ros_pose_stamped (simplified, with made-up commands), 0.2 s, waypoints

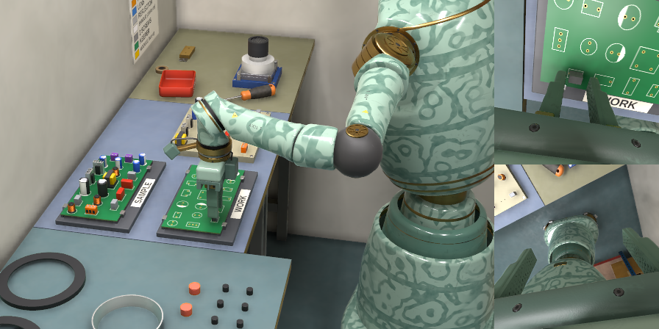R 401 -129 301, 0 0 -100, 0 -100 0, 110. L 372 525 34, 0 0 -100, 21 -98 0, 28. Base. Camera -228 1787 953, 33 -80 -51, -92 -39 1
right_pose: {position: {x: 0.4014, y: -0.1292, z: 0.3006}, orientation: {x: 1.000, y: 0.000, z: -0.001, w: 0.000}}
right_gripper: {position: 0.1100}
left_pose: {position: {x: 0.3719, y: 0.5252, z: 0.0337}, orientation: {x: -0.994, y: -0.105, z: 0.001, w: 0.000}}
left_gripper: {position: 0.0277}
base: {forward: 0.0000, left: 0.0000, turn_left: 0.000}

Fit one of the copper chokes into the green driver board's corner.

right_pose: {position: {x: 0.4015, y: -0.1294, z: 0.3004}, orientation: {x: 1.000, y: 0.000, z: -0.001, w: 0.000}}
left_pose: {position: {x: 0.3852, y: 0.4993, z: 0.0542}, orientation: {x: -0.994, y: -0.105, z: 0.001, w: 0.000}}
base: {forward: 0.0001, left: -0.0001, turn_left: 0.000}
